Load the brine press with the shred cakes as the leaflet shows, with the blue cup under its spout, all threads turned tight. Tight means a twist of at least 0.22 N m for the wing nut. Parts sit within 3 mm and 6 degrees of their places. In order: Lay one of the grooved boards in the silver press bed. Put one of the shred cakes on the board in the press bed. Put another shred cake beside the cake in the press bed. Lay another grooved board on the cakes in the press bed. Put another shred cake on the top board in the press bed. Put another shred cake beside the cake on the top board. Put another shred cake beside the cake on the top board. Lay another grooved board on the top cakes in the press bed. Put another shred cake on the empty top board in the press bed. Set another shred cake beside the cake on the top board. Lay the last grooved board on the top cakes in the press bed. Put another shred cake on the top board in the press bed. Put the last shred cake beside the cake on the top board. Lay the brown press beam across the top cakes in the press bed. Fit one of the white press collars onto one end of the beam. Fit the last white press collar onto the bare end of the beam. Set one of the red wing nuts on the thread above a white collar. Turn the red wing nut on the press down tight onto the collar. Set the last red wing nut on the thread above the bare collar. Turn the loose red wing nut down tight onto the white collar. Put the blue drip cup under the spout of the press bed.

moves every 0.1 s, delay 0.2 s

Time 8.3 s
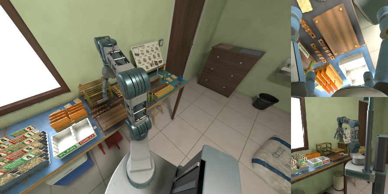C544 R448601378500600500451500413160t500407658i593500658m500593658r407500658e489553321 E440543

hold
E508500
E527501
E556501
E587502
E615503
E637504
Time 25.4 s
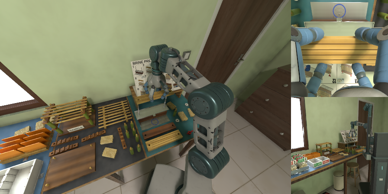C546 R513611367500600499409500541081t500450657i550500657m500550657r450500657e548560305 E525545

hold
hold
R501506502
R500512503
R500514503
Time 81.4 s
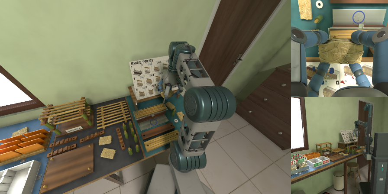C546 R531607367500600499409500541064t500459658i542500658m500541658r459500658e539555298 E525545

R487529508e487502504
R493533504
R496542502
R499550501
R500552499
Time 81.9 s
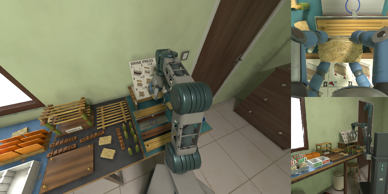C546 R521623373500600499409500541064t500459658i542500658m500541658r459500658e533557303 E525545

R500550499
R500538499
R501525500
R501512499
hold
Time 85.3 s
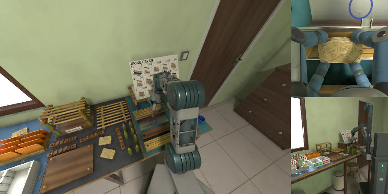C546 R521655373500600499409500541064t500459658i542500658m500541658r459500658e532560309 E525545

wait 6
Rt500501500i498500500m500498500r501500500
Rt500496500i504500500m500504500r496500500
Rt500491500i509500500m500509500r491500500
Rt500491499i509500499m500510499r490500499
Rt500492499i507500499m500508499r491500499
Rt500496500m500504500r495500500
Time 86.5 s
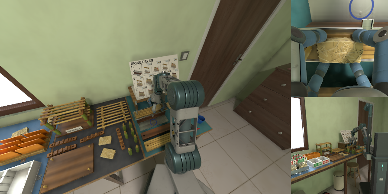C546 R521655373500600499409500541075t500452658i548500658m500547658r453500658e532560309 E525545

Rt500499500i501500500r499500500
hold
hold
R500488500t500499500i501500500r499500500
R500475500r499500500
R500458500
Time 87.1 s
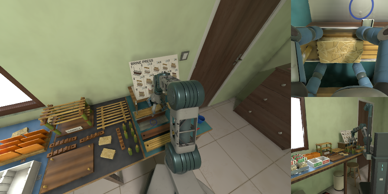C546 R521653373500600499409500541086t500447657i552500658m500553658r447500657e533559308 E525545

R501446500
R502441497
R503442490e500494484
R506451476
R510463461
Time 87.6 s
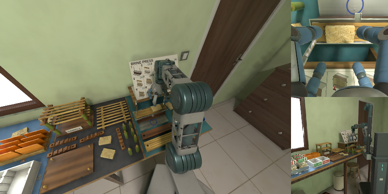C546 R522626371500600500409500541087t500447657i553500657m500553658r447500657e534556300 E525545

R514479449
R516491442
R516498440
R515499444
R512500456
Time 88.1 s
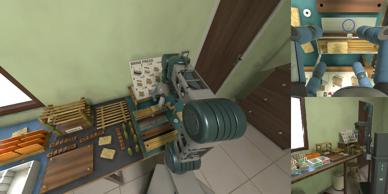C546 R530615342500600501409499541087t500447657i553500657m500553658r447500657e538552274 E525545

R508501471
R504501486
hold
R500500499
hold
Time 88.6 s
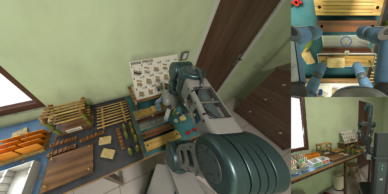C546 R532615332500600500409500541087t500447657i553500657m500553658r447500657e540554260 E525545

B500500499
B497500494
B492500485
B487500474
R501499499 B482501463
B476501454
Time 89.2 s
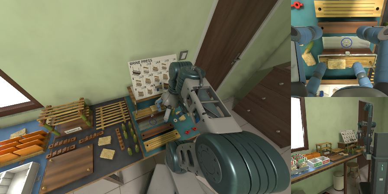C546 R532615332500600499409500541087t500447657i553500657m500553658r447500657e540554260 E525545

B472501447
R500500499 B468502440
B465502432
R501500500 B463502429
R500499499500501500500 B461503426
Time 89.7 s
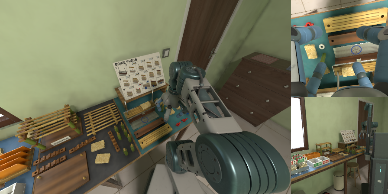C546 R533615332500600499409500541087t500447657i553500657m500553658r447500657e540554260 E525545

R500500500 B460503423
B460503423
R500500500 B460503425
B461503426
B463503430
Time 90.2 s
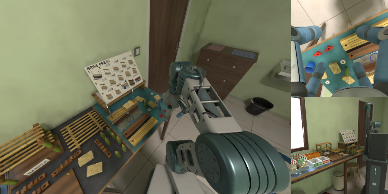C546 R533615332500600499409500541087t500447657i553500657m500553658r447500657e540554258 E525545

B466502436
B470502443
B474502450
B478502458
B482501469
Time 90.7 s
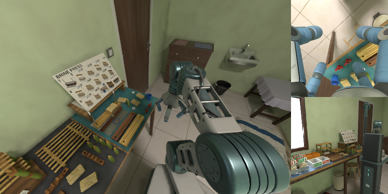C546 R533615332500600499409500541087t500447657i553500657m500553658r447500657e540554259 E525545

R499500500 B488501479
B494501488
R499501501500499500500 B497501495
B495501501
B489501507
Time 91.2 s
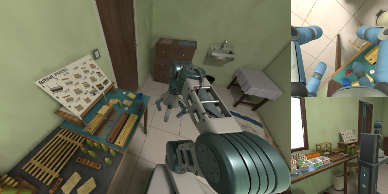C546 R532615332500600499409500541087t500447657i553500657m500553658r447500657e540554260 E525545

B482500513
B475500520
B469500524
R499499499 B464499528
B458499534
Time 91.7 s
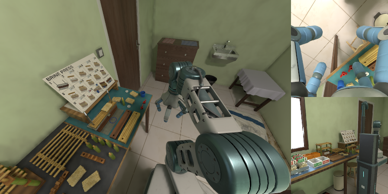C546 R532615332500600499409500541087t500447657i553500657m500553658r447500657e539554258 E525545

B453498536
B448498538
B444498541
B440497543
B437497545
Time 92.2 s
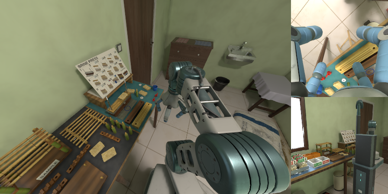C546 R532615332500600499409500541087t500447657i553500657m500553658r447500657e538554257 E525545

B434496545
B431496546
B430496547
B429496546
B428496546
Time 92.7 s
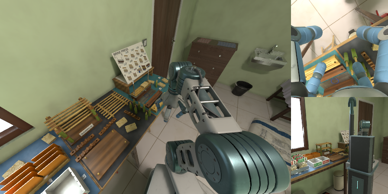C546 R532615332500600499409500541087t500447657i553500657m500553658r447500657e538554257 E525545

B428496545
B429496544
B431496544
B433497542
B435497540
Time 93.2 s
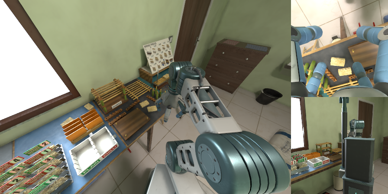C546 R532615332500600499409500541087t500447657i553500657m500553658r447500657e538554257 E525545

B438497539
B442497538
B446497534
B450498530
B455498527
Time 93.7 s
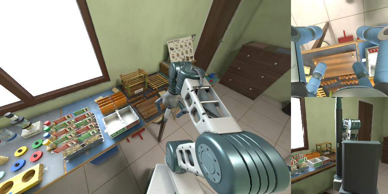C546 R532615332500600499409500541087t500447657i553500657m500553658r447500657e538554258 E525545

B460498525
B466499521
B472499515
R502501501 B478499512
B484499509
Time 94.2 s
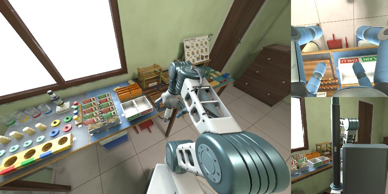C546 R532615332500600499409500541087t500447657i553500657m500553658r447500657e540554261 E525545

B490499505
hold
B505499507
B514500518
R501500501 B522500533
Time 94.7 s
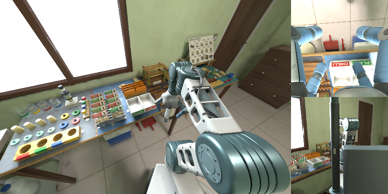C546 R532615332500600500409500541087t500447657i553500657m500553658r447500657e540554261 E525545

B529501545
R499499500 B536502555
R499500501 B543503563
B549503568
B554504573
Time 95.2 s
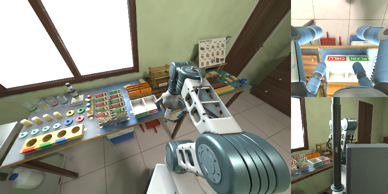C546 R532615332500600500409500541087t500447657i553500657m500553658r447500657e540554263 E525545

B558505578
B561505581
B562506580
B563506580
B562506578
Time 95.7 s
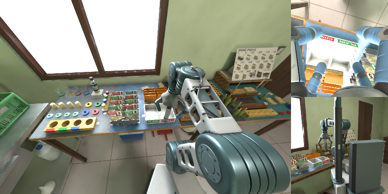C546 R532615332500600499409500541087t500447657i553500657m500553658r447500657e539554260 E525545

B560505573
B556505569
B552505563
B547504556
B540503546
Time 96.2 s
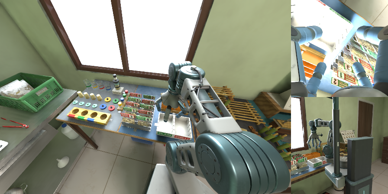C546 R532615331500600499409500541087t500447657i553500657m500553658r447500657e540554263 E525545

B533503538
B526502530
B518502519
R501500500 B509502509
R501500499
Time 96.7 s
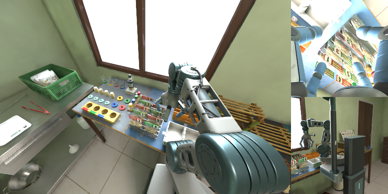C546 R532615331500600499409500541087t500447657i553500657m500553658r447500657e540554261 E525545

hold
hold
hold
R506503509500502500500 B500500500
R514506519500504500500
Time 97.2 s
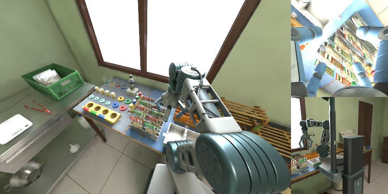C546 R532615332500600499409500541087t500447657i553500657m500553658r447500657e540554260 E525545

R523512532500506500500
R529516541500507500500
R533518545500509500500
R534518548501509500500
R534518548501509500500
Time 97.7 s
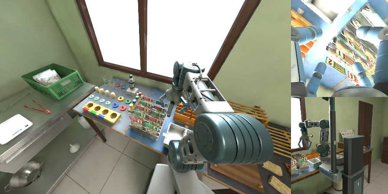C546 R543621347500600498413500549087t500447657i553500657m500553658r447500657e543552278 E525545

R534518548501510499500
R535519548501510499500
R534519548501509500500
R534519548501509500500
R534519548502509499500
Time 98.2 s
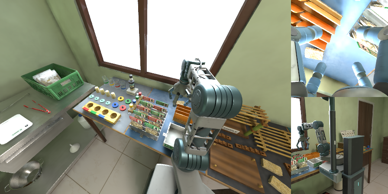C546 R561631372500600498423501564087t500447657i553500657m500553658r447500657e552557305 E525545

R533522547502509499500
R531526544501509500500
R527535537501507500500
R520542527501505500500
R510537516
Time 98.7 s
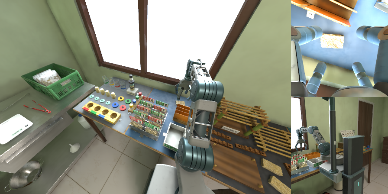C546 R579646398499600498435501576087t500447657i553500657m500553658r447500657e563575329 E525545

R504527507
R500513502502501499500
hold
hold
R500500500
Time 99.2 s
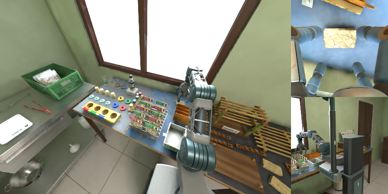C546 R582657402500600500437500578087t500447657i553500657m500553658r447500657e566581333 E525545

hold
R500500500
R500504500
R500512500
R500521501500499500500
R500528501
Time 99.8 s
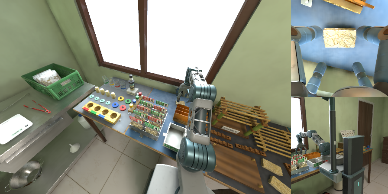C546 R582659402500600500437500578087t500447657i553500657m500553658r447500657e566581334 E525545

R501529501
R501522500500500500500
R500516500
R500512500
R500509500
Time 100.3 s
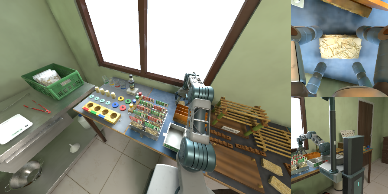C546 R582672403500600499436501577087t500447657i553500657m500553658r447500657e566586336 E525545

hold
Rm500501500
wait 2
Rt500511500i489500500m500489500r511500500
Rt500503500i495500500m500495500r505500500
Rt500507499i489500498m500488498r511500498
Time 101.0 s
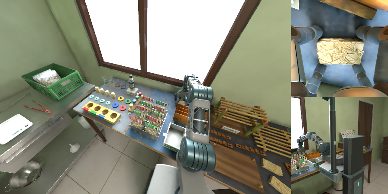C546 R582675403500600500436500577087t500447657i553500657m500553657r447500657e566586336 E525545

Rt500511497i483500496m500482496r517500496
R500495500i483500496m500482496
R500484500t500510498i486500497m500485497r514500497
R499469497t500509499i488500497m500487497r512500497
R499454493e494481488
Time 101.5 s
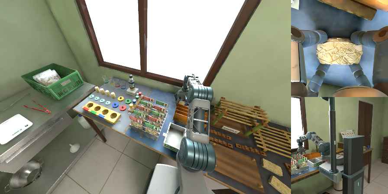C546 R582673403500600499436500577060t500459656i538500656m500538656r461500656e566585336 E525545

R496447484t500505500i492500499m500492499r507500499e491472481
R493449472t500503500i495500500m500495500r505500500e490464471
R491456459t500502500i497500500m500497500r503500500e488459462
R490464451t500502500i497500500m500497500r503500500e486461455
R488469447i497500500m500497500r502500500e483465452
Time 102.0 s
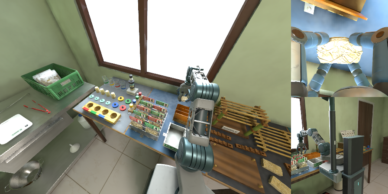C546 R580649394500600500436500577057t500461657i538500657m500537657r462500657e562568322 E525545

R488472445t500502500i497500500m500498500r502500500
R488472445i497500499
R488473444t500502500m500497499r503500499
R488473445i497500499r503500499
R488472445m500497499
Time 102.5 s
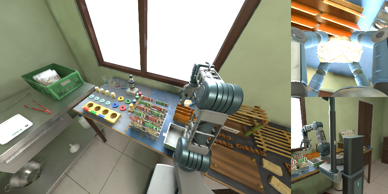C546 R573632362500600501436500577062t500459658i541500658m500540658r460500658e552553294 E525545

R488473446r503500499
R488474447
R490478454
R493483467t500502499i497500499e486506474
R496490481e491504487
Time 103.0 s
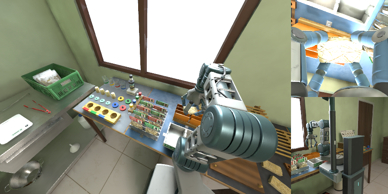C546 R568619337500600501436500577063t500459658i541500658m500541658r459500658e543553266 E525545

hold
hold
R501500500r503500500
hold
hold
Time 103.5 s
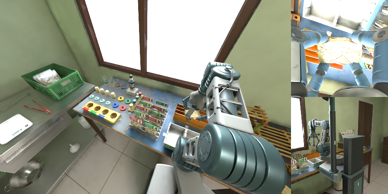C546 R566615330500600500436500577064t500458658i542500658m500541658r459500658e541554263 E525545

Rr503500499
hold
hold
R500500500
hold
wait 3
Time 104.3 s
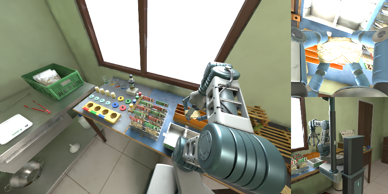C546 R566615330500600499436500577064t500458658i542500658m500541658r458500658e541554263 E525545

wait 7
B498500497
B491500489
B482500478
R500498498 B474501468
B466501459
B458502451
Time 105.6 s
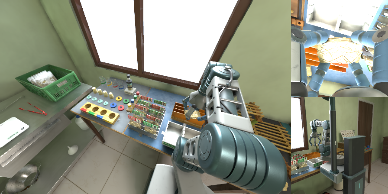C546 R566615330500600499436501577064t500458658i542500658m500541658r458500658e541554263 E525545

B452502443
R500499498 B447503436
B443504431
B439504427
B437504426
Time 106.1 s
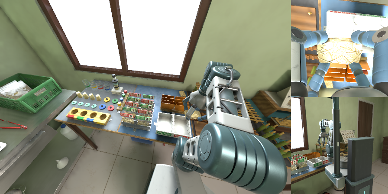C546 R566615330500600499436501577064t500458658i542500658m500541658r458500658e541554263 E525545

R500499500 B436504424
B436505422
B437505424
B440504429
B445504436
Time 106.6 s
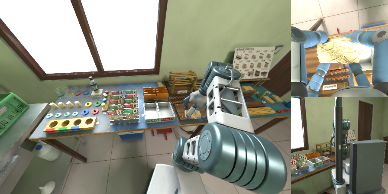C546 R567615330500600499436500577064t500458658i542500658m500541658r458500658e541554263 E525545

B450503440
R500501501 B455503447
B462502455
B470502464
B478501474
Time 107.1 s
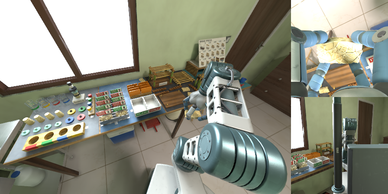C546 R567615330500600500436500577064t500458658i542500658m500541658r458500658e541554265 E525545

R500500501 B486501485
R499501501 B495501493
B503501495
B511501489
B519501481
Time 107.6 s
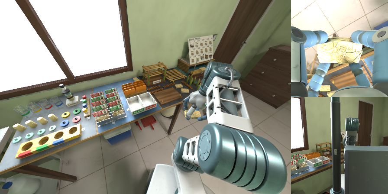C546 R566615330500600500436500577064t500458658i542500658m500541658r458500658e541554263 E525545

R501499500 B526500472
R501499501 B533499464
B540499460
B546498458
B551498453
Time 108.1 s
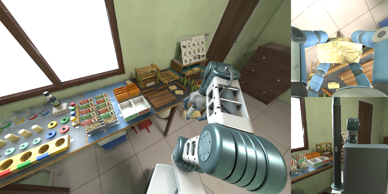C546 R566615330500600500436500577064t500458658i542500658m500541658r458500658e541554263 E525545

B556497449
B561496446
B565496444
R502500500 B567496444
B569495443
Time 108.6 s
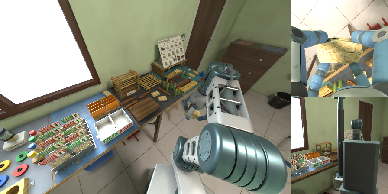C546 R566615330500600499436500577064t500458658i542500658m500541658r458500658e539554259 E525545

B570495442
B570495444
B569495446
B568495448
B565496451
